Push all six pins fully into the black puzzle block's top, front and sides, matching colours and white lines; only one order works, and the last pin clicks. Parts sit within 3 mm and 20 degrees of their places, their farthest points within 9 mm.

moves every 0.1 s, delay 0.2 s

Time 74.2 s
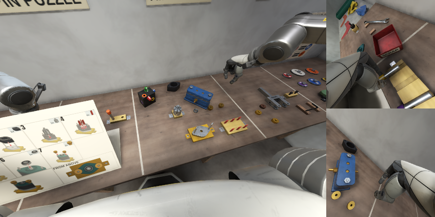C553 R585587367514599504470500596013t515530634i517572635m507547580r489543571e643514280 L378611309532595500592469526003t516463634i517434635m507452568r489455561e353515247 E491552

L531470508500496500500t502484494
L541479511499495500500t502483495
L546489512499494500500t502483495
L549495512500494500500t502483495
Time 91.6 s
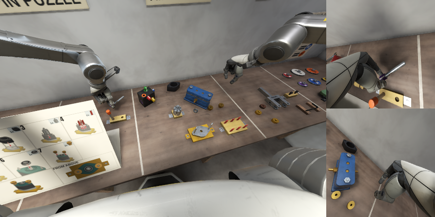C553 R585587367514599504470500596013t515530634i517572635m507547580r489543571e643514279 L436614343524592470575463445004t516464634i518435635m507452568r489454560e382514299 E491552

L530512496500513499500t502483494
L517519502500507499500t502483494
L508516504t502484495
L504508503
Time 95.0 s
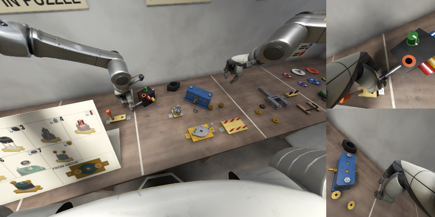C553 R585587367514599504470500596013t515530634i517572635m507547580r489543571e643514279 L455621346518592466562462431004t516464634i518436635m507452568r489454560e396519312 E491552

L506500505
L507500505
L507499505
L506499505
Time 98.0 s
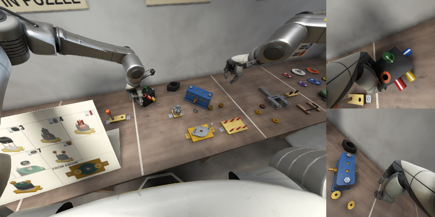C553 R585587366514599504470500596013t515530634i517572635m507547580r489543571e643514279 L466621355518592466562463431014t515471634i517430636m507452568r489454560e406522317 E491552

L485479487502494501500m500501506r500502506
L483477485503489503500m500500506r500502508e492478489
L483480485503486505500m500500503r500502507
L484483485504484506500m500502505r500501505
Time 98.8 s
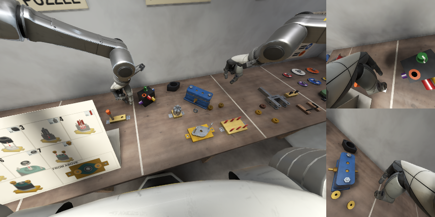C553 R585587366514599504470500596013t515530634i517572635m507547580r489543571e643514279 L452607344516597482587477456012t515470634i516429636m507455578r489457571e400508309 E491552

L482487484503483507500m500499502
L482487484503483507500m500499502
L482487484504484506500
L481487483504484506500e500488493
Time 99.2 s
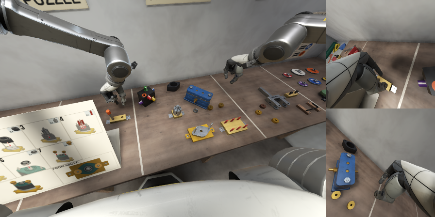C553 R585587367514599504470500596013t515530634i517572635m507547580r489543571e643514279 L445602338511599490596486475012t515470634i516429636m507454580r489457571e399503306 E491552

L481487483503484506500
L483488484503484506500
L485489486503486506500
L488494490502490504500
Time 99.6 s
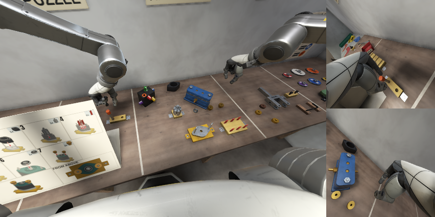C553 R585587367514599504470500596013t515530634i517572635m507547580r489543571e643514279 L437597332505600498600495498013t515470634i516429636m507453580r489457571e398498303 E491552

L492499493501493503500
L496501496
hold
hold
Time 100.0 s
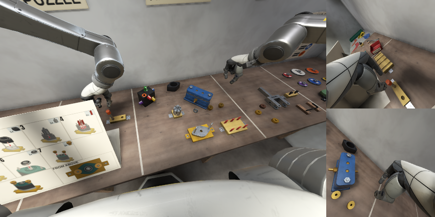C553 R585587367514599504470500596013t515530634i517572635m507547580r489543571e643514279 L434596329500600500600500509013t515470634i516429636m507453580r489457571e397497302 E491552

L499502498
L499506498
L499511499
L499515500
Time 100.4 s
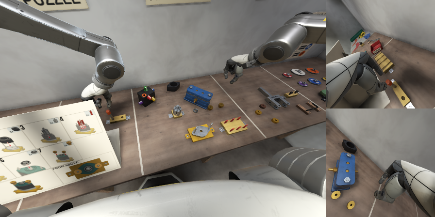C553 R585587367514599504470500596013t515530634i517572635m507547580r489543571e643514279 L434597329500600500600500509013t515470634i516429636m507453580r489457571e398498303 E491552

L499515499
L500513498
L499511498
L499510499
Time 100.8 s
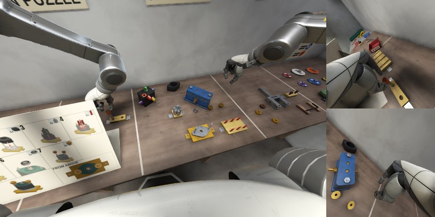C553 R585587367514599504470500596013t515530634i517572635m507547580r489543571e643514279 L434604329500600500600500509013t515470634i516429636m507453580r489457571e399502305 E491552

L499507499
L499505499
hold
hold
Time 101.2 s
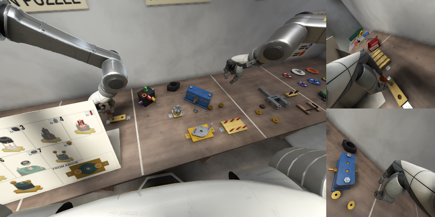C553 R585587367514599504470500596013t515530634i517572635m507547580r489543571e643514279 L434607329500600500600500509013t515470634i516429636m507453580r489457571e399504307 E491552

Li500503500
Lt501496501i501506500
Li501506500
Lt501496500i501506500
Lt501494500i500504500
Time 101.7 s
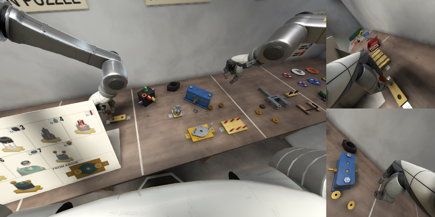C553 R585587367514599504470500596013t515530634i517572635m507547580r489543571e643514279 L434607329500600500600500509009t515468634i517433636m507453580r489457571e399504307 E491552

Lt500494498i500505498
Lt501488496i501512495m500500497r500499497
Lt501484495i502516494r500500497
Lt501483495i503516494m500500496r500500497
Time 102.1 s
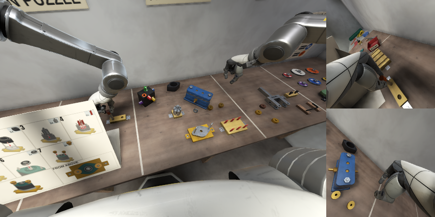C553 R585587367514599504470500596013t515530634i517572635m507547580r489543571e643514279 L434607329500600500600500509005t516466635i517435636m507453580r489457571e399504307 E491552

Lt501482494i503517494m500500497r500500497
Lt501482494m500500497r500500497
Lt501482494m500500497r500500497
Lt501483494m500500497r500499497
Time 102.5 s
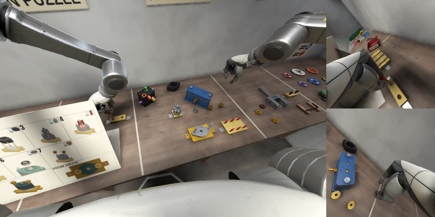C553 R585587367514599504470500596013t515530634i517572635m507547580r489543571e643514279 L434607329500600500600500509004t516465634i517436635m507453576r489456567e399504307 E491552

Lt501483494m500500497r500499497
L499495499t501483494i503518493m500500497r500499497
L500489499t501483494m500500497r500499497
L500481499t501483494m500500497e500487493
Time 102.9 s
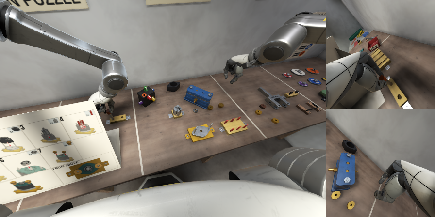C553 R585587367514599504470500596013t515530634i517572635m507547580r489543571e643514279 L434607329500600500600500509004t516464634i517436635m507452572r489455563e399504307 E491552

L502474500500499500500t501483494m500500497r500499498
L512473508500495500500t501483494m500499498r500499499
L525477517500491500500t501483495
L534482524500489500500t501483495m500499499
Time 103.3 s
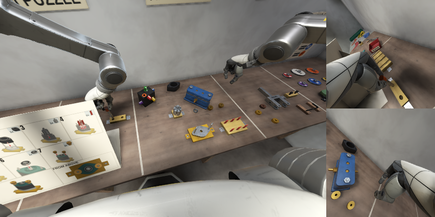C553 R585587367514599504470500596013t515530634i517572635m507547580r489543571e643514279 L435598330500600500599500511004t516465634i517436635m507452569r489454560e400498304 E491552

L537486527500488500500t501483495
L538488527500487500500t501482494
L538488526501487499500t501482494e539507517
L538488526501487499500t501482494
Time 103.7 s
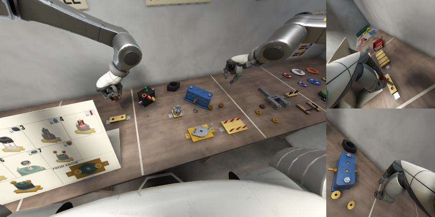C553 R585588367514599504470500596013t515530634i517572635m507547580r489543571e642514279 L449591341499600499596501528005t516465634i517437635m507451568r489454560e414500312 E491552

L538488527501487500500t501483494
L536489526501488500500t501483494
L532492523501490499500t501483494
L520499514501493499500t501483495
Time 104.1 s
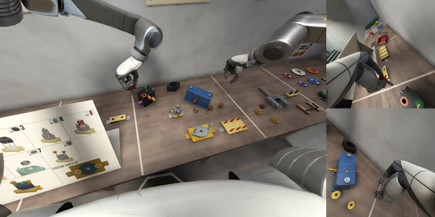C553 R585587366514599504470500596013t515530634i517572635m507547580r489543571e643514279 L466586353499600499589501546005t516465634i517437635m507451568r489454560e431504318 E491552

L507505505t501483495
L500504500t501483495
Lt501482494
Lt501482494
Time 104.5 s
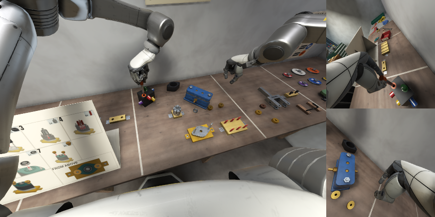C553 R584587366514599504470500596013t515530634i517572635m507547580r489543571e642514279 L474586358500600500585500553005t516465634i517437635m507451568r489454560e437507320 E491552

Lt501482494
L499500499t501483494
L499502499t501483494
L499503499500500501500t501483494
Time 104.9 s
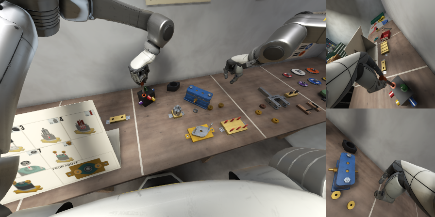C553 R584587366514599504470500596013t515530634i517572635m507547580r489543571e642514279 L474586359500600500585500553005t516465634i517437635m507451568r489454560e437507320 E491552

L499504499t501483495
L499504499t501483495
L499505498t501483495
L499505498t501482494
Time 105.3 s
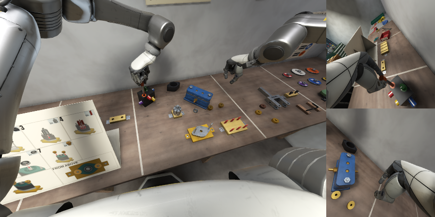C553 R584587366514599504470500596013t515530634i517572635m507547580r489543571e642514279 L474588359499600500585501553005t516465634i517437635m507451568r489454560e437509320 E491552

L499504498t501482494
L499503499t501482494
Lt501483494
Lt501483494
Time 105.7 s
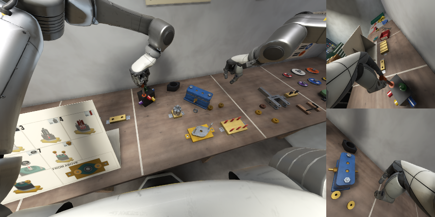C553 R584587366514599504470500596013t515530634i517572635m507547580r489543571e642514279 L474590359499600500585501553005t516465634i517437635m507451568r489454560e437510321 E491552

Lt501483494
Lt501483495
L499500498t501483495
L499503498t501483495
L499506499500499500500t501482494
L499508499t501482494
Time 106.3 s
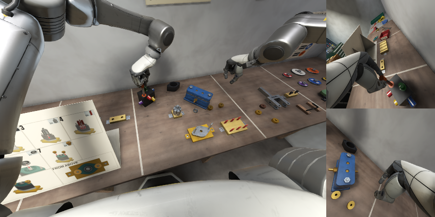C553 R584587366514599504470500596013t515530634i517572635m507547580r489543571e642514279 L474591359499600500585501553005t516465634i517437635m507451568r489454560e437510321 E491552

L499508499t500487496i502513495
L499505499t500496499i501505499
Lt500501500i500499500
hold
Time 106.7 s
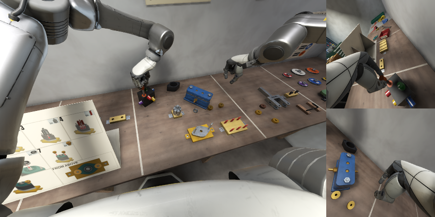C553 R584587366514599504470500596013t515530634i517572635m507547580r489543571e642514279 L474594359499600500584501554005t516465634i517437635m507451568r489454560e438512322 E491552

Lt500501500i500499500
hold
Lt500503500i500497500
Lt499504499i499496499
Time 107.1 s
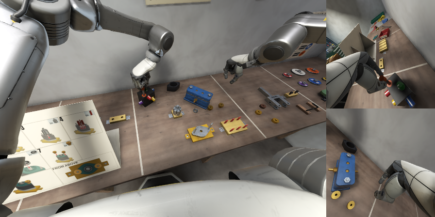C553 R584587366514599504470500596013t515530634i517572635m507547580r489543571e642514279 L474595359499600500584501554008t516467634i518434636m507451568r489454560e438512322 E491552

Lt499503500m500500501
Lt500501500i499497500m500500502r500502505
Lt500499500m500502507
L499496498m500502509r500501506
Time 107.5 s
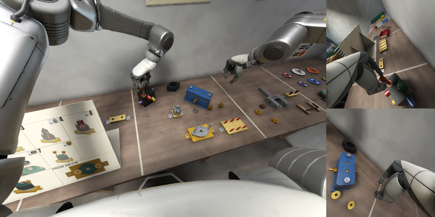C553 R584587366514599504470500596013t515530634i517572635m507547580r489543571e642514279 L474595359499600500584501554014t515471634i517430635m507451568r489454561e438512322 E491552

L499491498t500499500m500500506r500501506
L498485498m500499504r500501506
L495483496m500500502
L490489493m499501504e494491496
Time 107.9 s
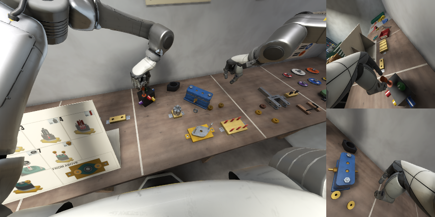C553 R584587366514599504470500596013t515530634i517572635m507547580r489543571e642514279 L474592359499600500584501554013t515470634i517429635m507453576r489456568e437511321 E491552

L487497491m499500502e491494497
L490504493m500500502e494501500
L495509497e499506502
L499513498m500500501
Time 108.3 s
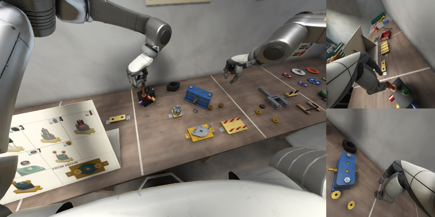C553 R584587366514599504470500596013t515530634i517572635m507547580r489543571e643514279 L470589356499600500584501554012t515469634i517429635m507453579r489457571e433507320 E491552

L500514499
L499516499
L499518499
L498520499t500503501
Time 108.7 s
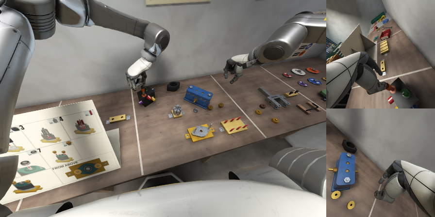C553 R584587367514599504470500596013t515530634i517572635m507547580r489543571e642514279 L470593356499600500584501554010t516468633i517429635m507453580r489457571e433510321 E491552

L498518499
L499515499t499504501
L499512499
L498509499t499504502
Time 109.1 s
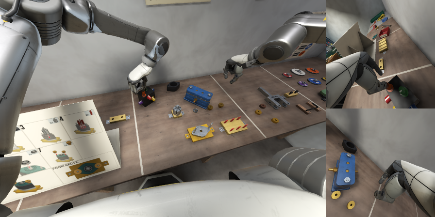C553 R584587367514599504470500596013t515530634i517572635m507547580r489543571e642514280 L470599356500600500584500554010t516468633i517429635m507453580r489457571e433513322 E491552

L498507499t499505502
hold
hold
L498504499t499506501
